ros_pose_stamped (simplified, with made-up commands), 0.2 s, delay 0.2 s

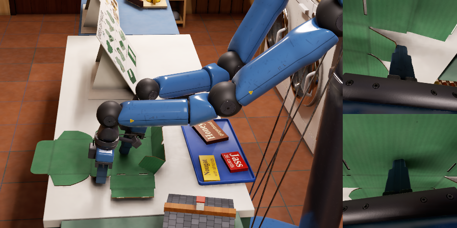R 613 4 19, 33 8 -94, -24 97 0, 0. L 689 175 37, 14 0 -99, 5 100 1, 0. Base. Camera 662 1436 1017, -12 -85 -51, -99 12 3
right_pose: {position: {x: 0.6134, y: 0.0040, z: 0.0186}, orientation: {x: -0.121, y: 0.977, z: 0.020, w: 0.173}}
right_gripper: {position: 0.0000}
left_pose: {position: {x: 0.6891, y: 0.1748, z: 0.0372}, orientation: {x: 0.024, y: 0.997, z: 0.001, w: 0.072}}
left_gripper: {position: 0.0000}
base: {forward: 0.0000, left: 0.0000, turn_left: 0.000}

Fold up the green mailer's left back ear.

right_pose: {position: {x: 0.6105, y: 0.0034, z: 0.0055}, orientation: {x: -0.121, y: 0.979, z: 0.021, w: 0.165}}
left_pose: {position: {x: 0.6886, y: 0.1278, z: 0.0587}, orientation: {x: 0.022, y: 0.997, z: -0.015, w: 0.072}}
base: {forward: 0.0000, left: -0.0001, turn_left: -0.001}
